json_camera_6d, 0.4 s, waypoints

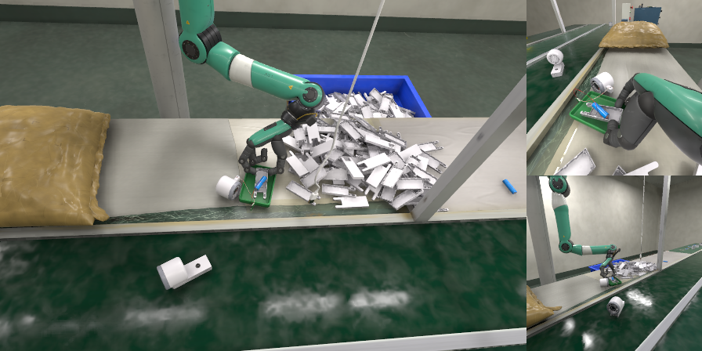R -5 -4 969, -8 94 35, -100 -6 -5, 18, tips 26 31 134, 26 83 136, 9 56 78. Camera 1532, 7 -61 -79
{"arm": {"position": [-0.005, -0.004, 0.969], "rotation": [0.020, 0.348, -0.937, -0.997, -0.065, -0.045], "gripper": 0.018, "thumb": [0.026, 0.031, 0.134], "index": [0.026, 0.083, 0.136], "middle": [0.009, 0.056, 0.078]}}

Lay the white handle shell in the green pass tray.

{"arm": {"position": [-0.005, -0.004, 0.969], "rotation": [0.020, 0.348, -0.937, -0.997, -0.065, -0.046], "gripper": 0.030, "thumb": [0.025, 0.022, 0.134], "index": [0.025, 0.091, 0.135], "middle": [0.009, 0.055, 0.084]}}
